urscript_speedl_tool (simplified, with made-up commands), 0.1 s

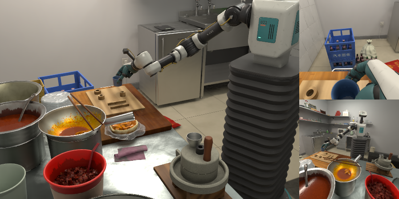R -185 603 1618, -64 77 -9, -14 0 99, 50, tips 15 12 125, 24 78 125, 7 77 126, -10 41 58, -22 41 52. Base. Camera 719, -1 41 91, 100 1 0

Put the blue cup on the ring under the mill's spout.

speedl(in_tool([-0.018, -0.228, -0.039, 0.45, 0.00, -0.53]), a=5)
rq_move(160)
set_thumb([0.000, 0.000, 0.000])
set_index([0.000, 0.000, 0.000])
set_middle([0.000, 0.000, 0.000])
set_ring([0.000, 0.000, 0.000])
set_little([0.000, 0.000, 0.000])
set_base([0.000, 0.000, 0.00])
